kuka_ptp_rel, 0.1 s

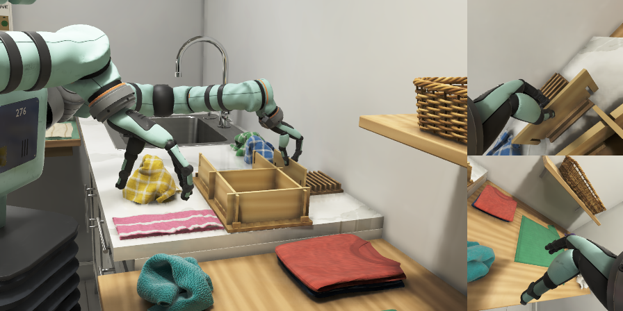R joints 108 76 -75 126 -131 95 -131, 463 -166 203, 0 0 -100, 100 0 0, 81, tips 13 -10 103, 18 89 104, 3 90 105. L joints 51 73 -31 86 78 -92 80, 587 471 75, 0 0 -100, -84 -54 0, 0, tips 13 -33 104, 18 -46 105, 2 -46 105. Torso joints 240. Base. Camera 721 -806 443, -21 94 -27, 97 23 3

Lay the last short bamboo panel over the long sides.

L: PTP_REL {A1 0.46, A2 0.25, A3 0.13, A4 0.09, A5 0.64, A6 -0.69, A7 0.10}
